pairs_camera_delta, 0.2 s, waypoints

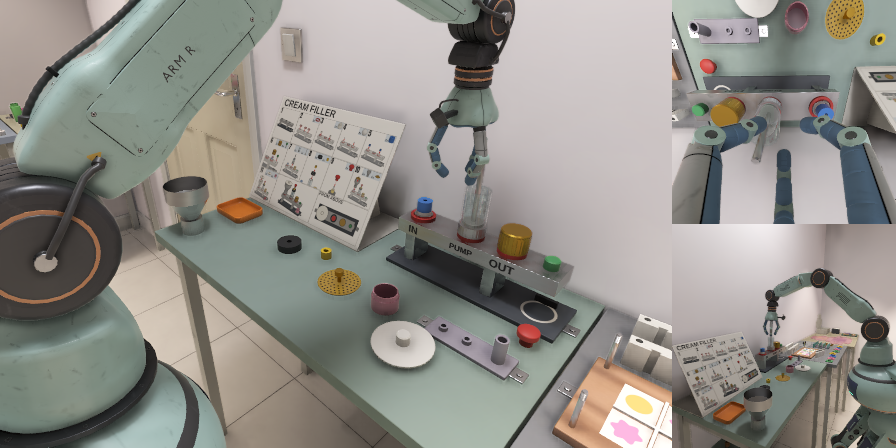R 226 -96 770, 3 87 49, -24 -47 85, 43, tips 0 -31 147, 25 15 147, -25 15 147. Base. Camera 519, 0 -88 -48

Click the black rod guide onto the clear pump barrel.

position x=-46 y=+8 z=+23 grip=+24 thumb thumb_x=+0 thumb_y=-11 thumb_z=+0 index index_x=+11 index_y=+7 index_z=+0 middle middle_x=-11 middle_y=+7 middle_z=+0 | base forward=+0 left=+0 turn_left=+0.0
